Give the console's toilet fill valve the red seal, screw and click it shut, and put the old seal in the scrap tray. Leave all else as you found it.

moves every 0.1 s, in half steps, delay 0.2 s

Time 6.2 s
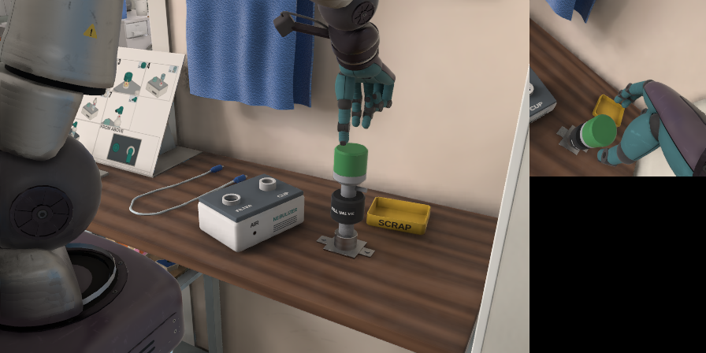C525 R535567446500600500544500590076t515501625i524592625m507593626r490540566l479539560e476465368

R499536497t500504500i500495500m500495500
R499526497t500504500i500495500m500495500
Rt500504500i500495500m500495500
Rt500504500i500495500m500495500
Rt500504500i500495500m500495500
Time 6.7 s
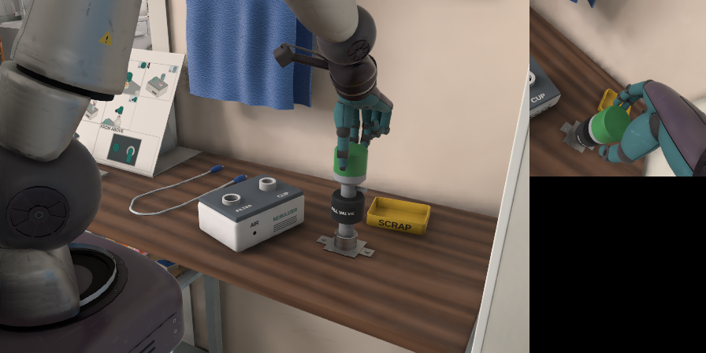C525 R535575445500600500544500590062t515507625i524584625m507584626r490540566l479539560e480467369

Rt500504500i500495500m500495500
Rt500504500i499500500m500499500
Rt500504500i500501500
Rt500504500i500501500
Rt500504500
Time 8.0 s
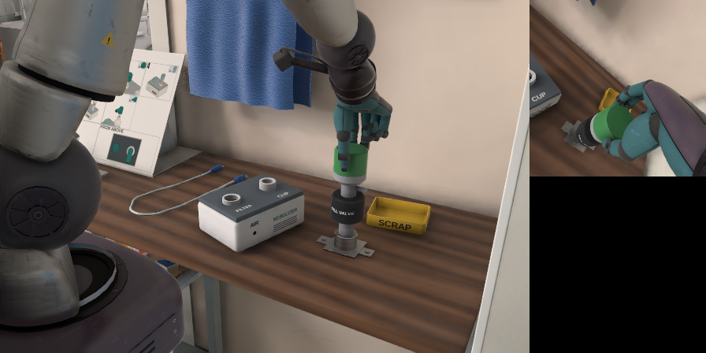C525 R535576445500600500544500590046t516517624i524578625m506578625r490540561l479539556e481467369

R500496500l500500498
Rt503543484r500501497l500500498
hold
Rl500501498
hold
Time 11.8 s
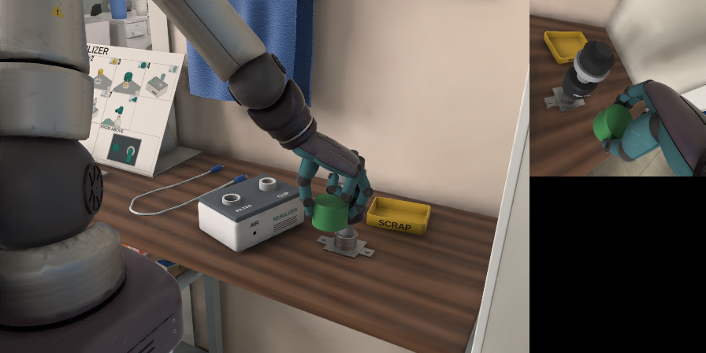C525 R525594423499600500600501501046t516517624i523578625m506578625r490543555l478542550e446473401

R501592492501540498500
R500566494
R500542496
hold
hold
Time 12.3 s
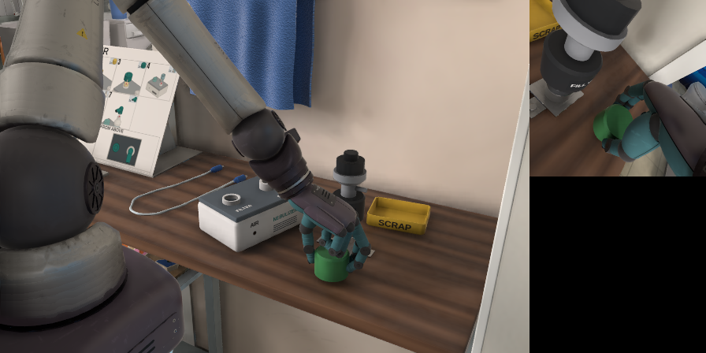C525 R526612422500600500596500474046t516517624i523578625m506578625r490543555l478542550e446489420

hold
hold
R501498498t502532491i498483497m500484496
R501496498t500510499i499495500m500495500
R501494498t500499500i500501500m500501500
R501490498500502500500t500497500i500503500m500503500
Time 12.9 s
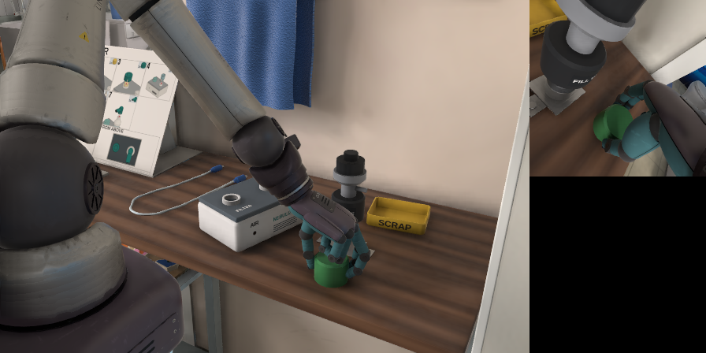C525 R526613422500600500596500474048t515516625i523579626m505579626r490543555l478542550e446490420

R501470498500510500500t500495500i500505500m500505500
R501444498500522500500t500486499i500514500m501514499r500499502l500499501
R499410502500548500500t500489500i500511500m501510500r500498506l501498505
R494388508500572500500t500494500i500503500m501504500r500498504l501497505
R485378522500592500500t500501500m500498500r500498507l501499506e500456452
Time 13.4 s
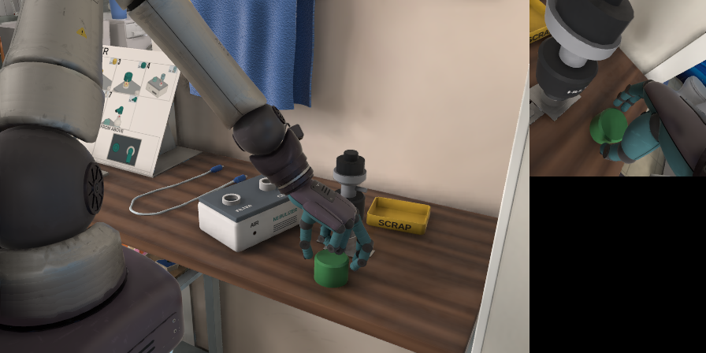C525 R526605422501600500593499463073t515504624i523592626m506591625r490542558l478541552e447484415

R476378533499604502500
R475382546499610502500r500500504l500500503
R480388554501612503500r500500502l500500502
R496394563501612503500
R515400569501612503500
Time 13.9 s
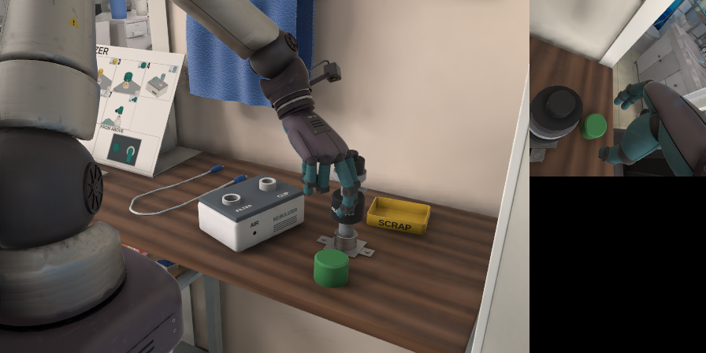C525 R522581429501600500546500411070t515505624i523589626m506589625r490540565l479539559e447480410

R543418569499606502500
R567440564499596502500
R570474550499576502500
R559502535499556502500
R536514519502532501500
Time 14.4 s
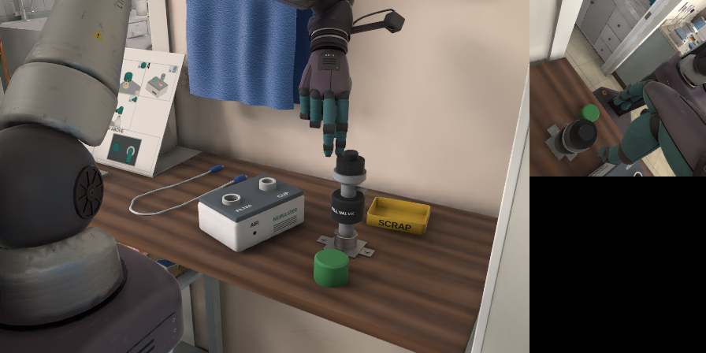C525 R530565443500600500476500403069t515505624i523589626m506589625r490540566l479539559e464494421

R519512508502516501500
hold
hold
hold
hold
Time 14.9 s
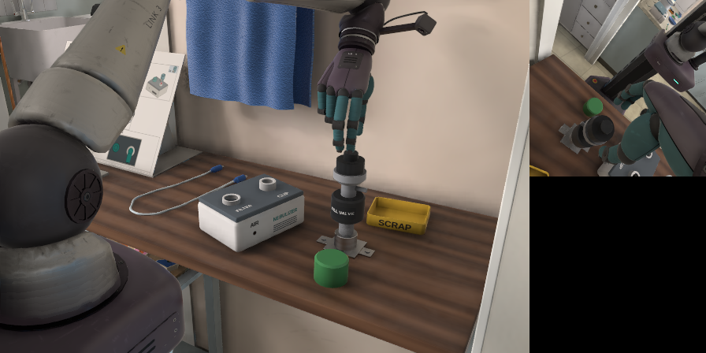C525 R535567446500600500462500408069t515505624i523589626m506589625r490540566l479539559e472500423

hold
R499520497t500505500i500497500m500495500
R499538497
R499550497t500505500i500497500m500495500
R501548498t500505500i500497500m500495500
R502538496t500505500i500496500m500495500
R500526496m500495500
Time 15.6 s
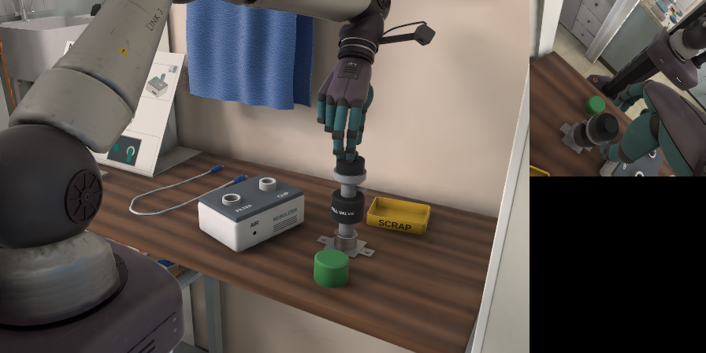C525 R535573446500600500462500408060t516510624i523586626m506584625r490540566l479539559e472502425

R499514497t499504500i500496500m500495500
Rt499504500i500496500m500495500
Rt500504500i500496500m500495500
Rt500504500i500495500m500495500
Rt500504500i500495500m500499500
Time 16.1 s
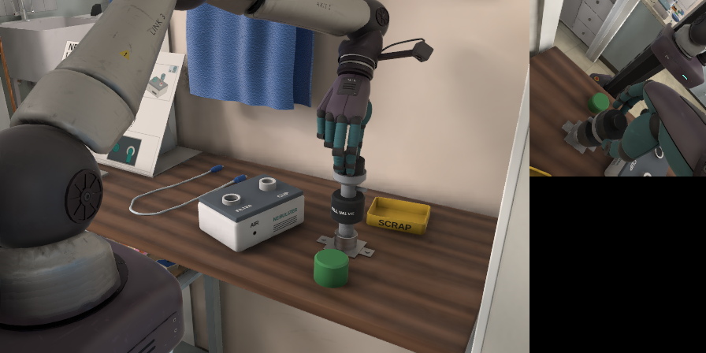C525 R535578446500600500462500408047t515516624i523580626m506576626r490540566l479539559e472503425

Rt500499500i500494500
Ri500494500
Rt500508499i500496499m500495498
Rt502525494i499488497m500487496r500501498l500500498
R501500498500496500500t504540487i498481494m499480493r500500497
R501498498500474500500t504542484i498478494m499478492l501500497
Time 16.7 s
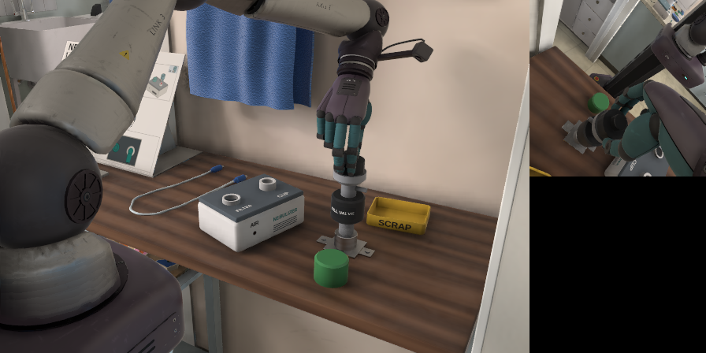C525 R535578446500600500462500408040t515519624i524574625m506574625r490540565l479539559e472503425

R501498498500444500500t504542484i498477494m499478492r500500497
R501498498501408498500m500478492r500500497l501501498
R502498496501380498500i498477493r500500497l500500498
R503498497501362498500t499541483r500500497l500500498
R503498497498354499500
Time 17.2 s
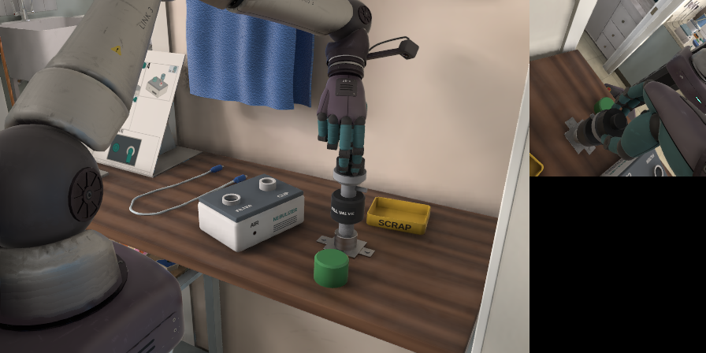C525 R535578446500600501503501400038t519520624i523574625m505572625r490540561l479540555e463497424

R503498499498352499500t500542483r500501497l500501498
R501498498498354499500
R501498498500354500500
R499498497501356498500i498480494r499501499l500501498
R499498497501360498500
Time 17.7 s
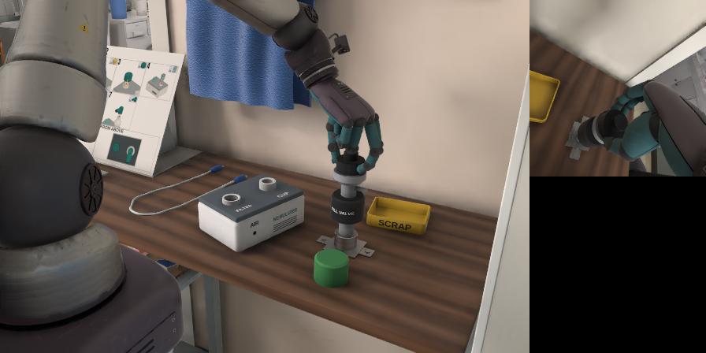C525 R535578446499600500592501461038t514519624i524572625m506573625r491541557l479541552e450480410

R499498497501368498500
R499498497502386501500t504543483r500502499
R499496497503410499500
R500496496503428499500
R502496496503436499500e571486427
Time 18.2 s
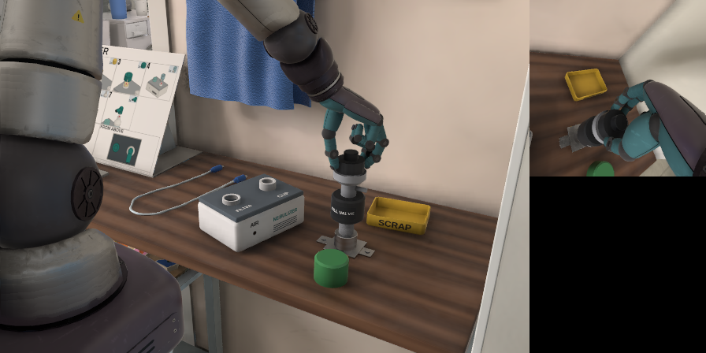C525 R535578446500600499591501542038t514520624i524572625m506573625r490543556l478542551e460468390

R502496496502440501500
R502496496502440501500
R502496496502440501500e591506416
R502496496502440501500
R501496498502442501500
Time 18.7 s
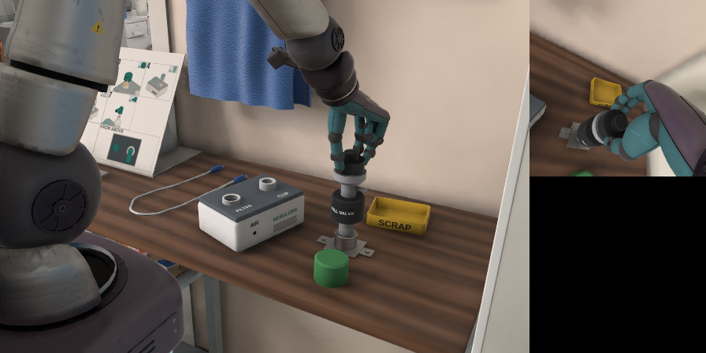C525 R535578446501600499564500577038t514520624i524572625m506573625r490543556l478542551e475466374

R501496498501438503500e591530421
R501496498501422503500
R501494498501404503500e619568410
R501492498503386503500e628588420
R501492498503372503500e625604448
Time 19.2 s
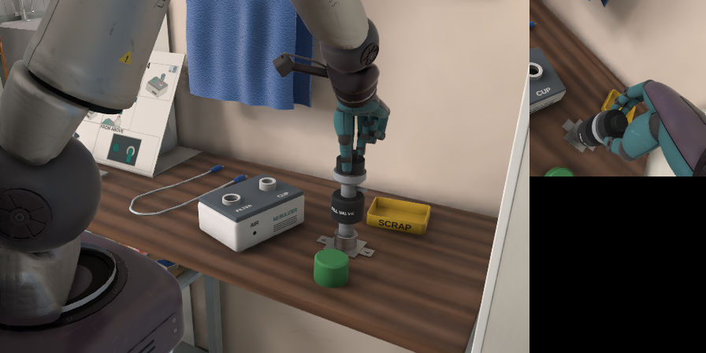C525 R535578446501600498515502599038t514520624i524572625m506573625r490543556l478542551e495473358

R501492498503362503500e618612481
R501492498503356503500
R503492499501354503500t505543483i497479494
R501492498501354503500
R501492498500356500500
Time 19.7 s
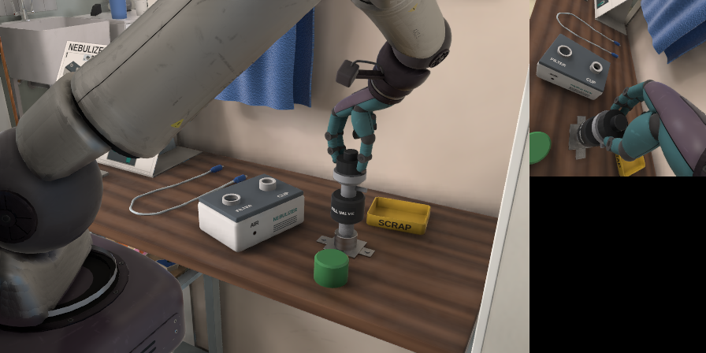C525 R535577446500600500433500574038t515520624i524572625m506573625r490543556l478542551e518495354

R501492498500356500500
R500492500500368500500
R500492500497386501500
R500492500497420501500
R500492500498454499500
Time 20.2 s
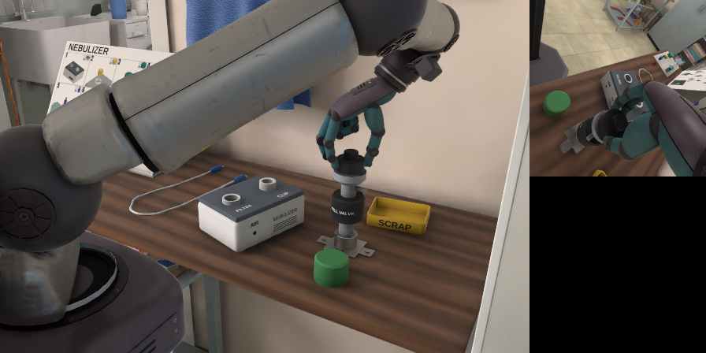C525 R535577446500600501401500486038t515520624i523573625m506573625r490543556l478542551e524510375

R498492499498480499500
hold
hold
hold
Rt502531490i498484496m500484494
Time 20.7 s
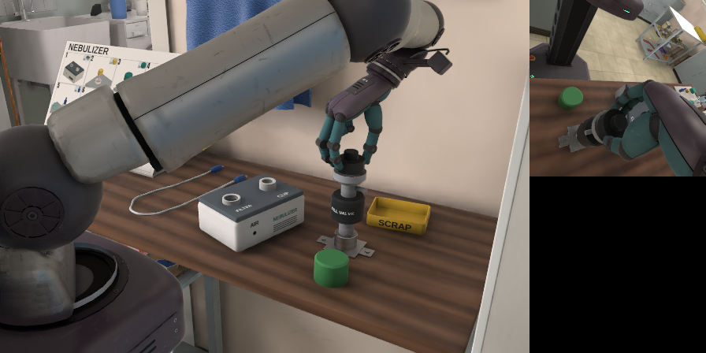C525 R535577446500600500406500466038t515520624i523573625m506573626r490543556l478542551e523511380

R499490497t500509499i500495500m500495499
Rt500499500i500501500m500501500
R499490497500504500500t500497500i500503500m500503500
R501492498500528500500t500494499i500505499m500505499
R498496499500556500500t500491499i500509499m500509499r500499502l500499501
R498502499500592500500t500494500i500507500m501506500r500498506l500498505
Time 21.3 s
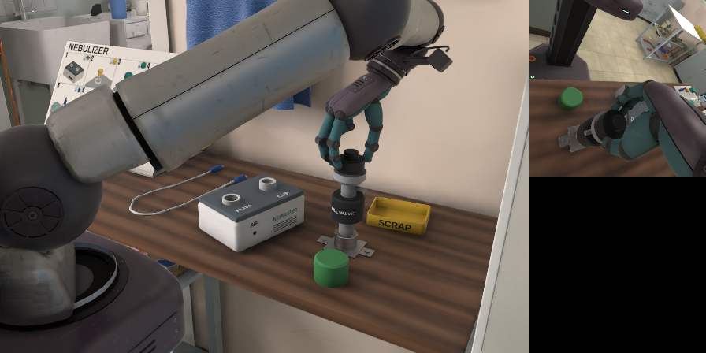C525 R535576446500600500405500470045t515516624i524577626m505577626r490543556l478542551e523511380

R499500497500618500500t500499500i500501500m501501500r500498504l500499504e502460399
R499498497500636500500r500498506l501499506
R499498497502644501500r500499505
R496498498502646501500l501499504
R496500498502646501500r500500502l500500502
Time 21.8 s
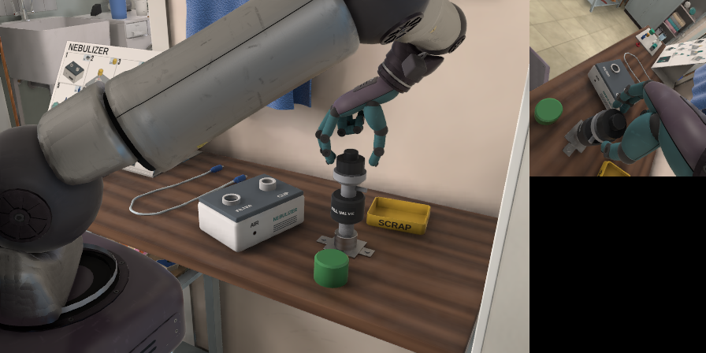C525 R535576446501600499412501547054t515512624i524581625m506581625r490540564l479539557e522501361

R496500498502646501500r500500501
R499502497503644499500
R500502496501638498500
R500502496501632498500
R499500497501614498500
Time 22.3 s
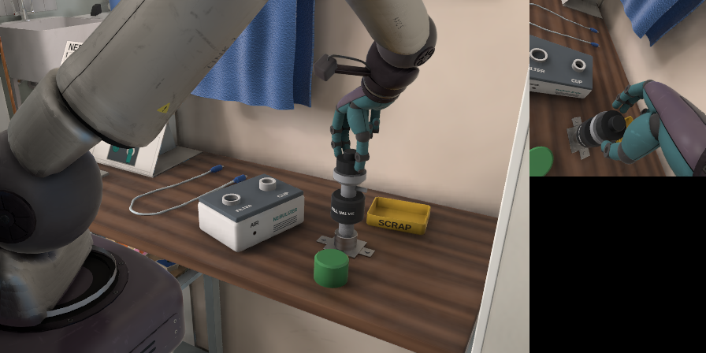C525 R535577446499600499494501600054t515512624i524581625m506581625r490540566l478539559e504480353

R499496497502592496500e384440582
R499494497502574496500
R499496497501564498500e409472575
R499496497501562498500
R499496497501560498500e411490580
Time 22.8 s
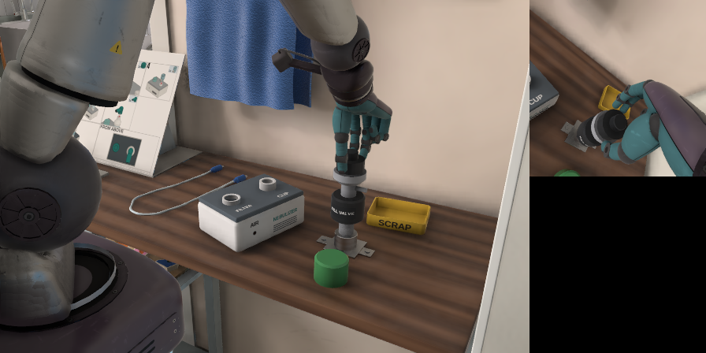C525 R535577446499600499557501582054t515512624i524581625m506581625r490540566l478539559e481467369

R499496497501562498500
R501494498501562498500e420504573
R500496500501562498500
R501498498498568499500e439514564
R501498498498586499500
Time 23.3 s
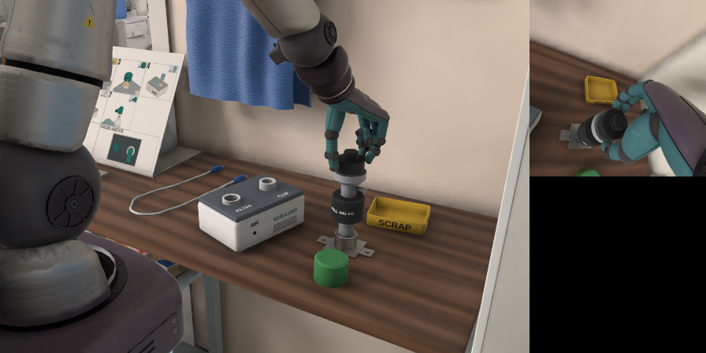C525 R535577446499600500587501550054t515512624i524581625m506581625r490540566l478539559e464467384

R503498499499608497500
R502496501501628498500
R500496500499638497500
R498498499501644498500
R496502498498646499500e517584600
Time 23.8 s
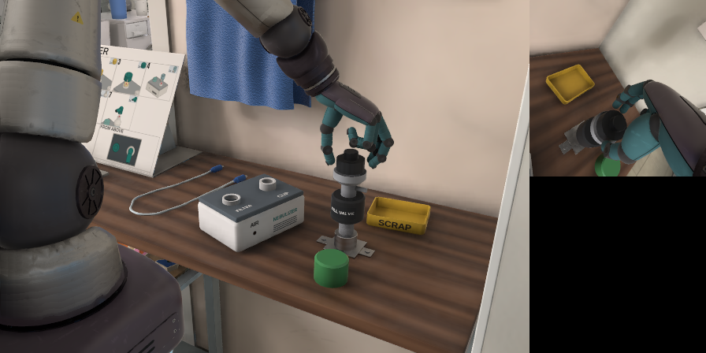C525 R535576446500600500597500477054t515512624i524581625m506581625r490540566l478539559e452474402

R496504498500646500500
R497504497499646502500
R497504497501646503500
R497504497501644503500
R499504497500628504500
